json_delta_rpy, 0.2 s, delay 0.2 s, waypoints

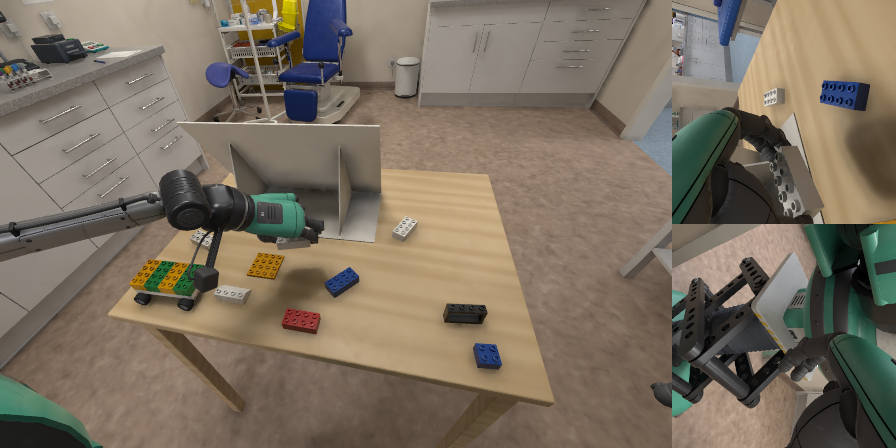R 270 -160 240, 5 47 -88, -99 11 0, 76, tips 15 1 124, 24 92 125, 6 92 125, -10 40 66, -21 39 60. L 501 266 104, 49 21 -85, -39 92 1, 58, tips 15 -12 124, 24 -85 126, 6 -85 125, -10 -42 56, -22 -42 51. Base. Head 20 32. Camera 174 31 489, 68 29 -68, 33 -94 -7

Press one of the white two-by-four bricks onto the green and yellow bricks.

{"right": {"position": {"x": -0.1, "y": -0.1, "z": 0.0}, "rotation": {"roll": -0.1, "pitch": 0.0, "yaw": 0.0}, "thumb": {"thumb_x": 0.1, "thumb_y": 0.1, "thumb_z": 0.0}, "index": {"index_x": 0.1, "index_y": 0.2, "index_z": 0.0}, "middle": {"middle_x": 0.0, "middle_y": 0.7, "middle_z": -0.1}, "ring": {"ring_x": 0.0, "ring_y": 0.0, "ring_z": -0.8}, "little": {"little_x": 0.0, "little_y": 0.2, "little_z": -0.7}}, "left": {"position": {"x": -31.6, "y": 47.6, "z": -1.4}, "rotation": {"roll": 0.0, "pitch": 0.0, "yaw": -3.5}, "grip": 0.45, "thumb": {"thumb_x": 2.1, "thumb_y": -29.5, "thumb_z": -6.0}, "index": {"index_x": -1.0, "index_y": 14.6, "index_z": -0.9}, "middle": {"middle_x": 0.1, "middle_y": 15.7, "middle_z": -2.8}, "ring": {"ring_x": -0.5, "ring_y": 0.5, "ring_z": 0.8}, "little": {"little_x": 0.7, "little_y": 0.9, "little_z": 0.6}}, "base": {"forward": -0.1, "left": -0.5, "turn_left": 0.0}, "head": {"pan": -0.2, "tilt": 0.1}}
